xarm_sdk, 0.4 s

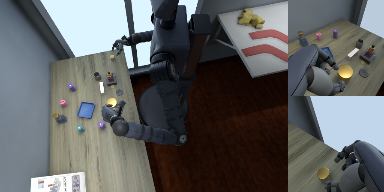R 407 -189 70, 52 43 -74, 63 -78 0, 30, tips 15 16 125, 15 78 125, 6 44 75, -10 40 66, -21 39 60. L 325 330 235, -14 -61 -78, -97 22 0, 15, tips 15 -26 124, 15 -68 126, 6 -44 74, -10 -40 66, -21 -39 59. Base. Camera 120 673 1107, 5 -43 -90, -100 -4 -3
right.set_servo_cartesian([406.8, -189.0, 70.4, -179.7, -42.6, 38.9])
right.set_gripper_position(261)
right.move_thumb(15.3, 16.2, 124.5)
right.move_index(15.5, 77.8, 125.3)
right.move_middle(6.1, 43.6, 74.7)
right.move_ring(-10.1, 40.1, 66.1)
right.move_little(-21.1, 39.3, 59.9)
left.set_servo_cartesian([324.9, 329.6, 235.1, -179.7, -39.0, -103.2])
left.set_gripper_position(132)
left.move_thumb(15.0, -25.8, 124.3)
left.move_index(15.3, -67.7, 125.7)
left.move_middle(6.4, -43.8, 73.8)
left.move_ring(-9.6, -39.9, 65.7)
left.move_little(-21.2, -39.1, 59.3)
base.move(0.0, 0.0, 0.0)

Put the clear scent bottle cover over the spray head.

right.set_servo_cartesian([410.2, -186.7, 66.0, -179.8, -42.5, 39.1])
right.move_thumb(15.3, 16.5, 124.5)
right.move_index(15.5, 78.0, 125.3)
right.move_middle(6.1, 43.0, 74.3)
right.move_ring(-10.2, 40.1, 66.7)
right.move_little(-20.7, 39.3, 59.9)
left.set_servo_cartesian([325.2, 329.7, 234.6, -179.9, -39.0, -103.0])
left.set_gripper_position(137)
left.move_thumb(15.1, -25.7, 124.3)
left.move_index(15.2, -67.4, 125.7)
left.move_middle(6.3, -43.9, 73.7)
left.move_little(-21.4, -39.6, 59.3)
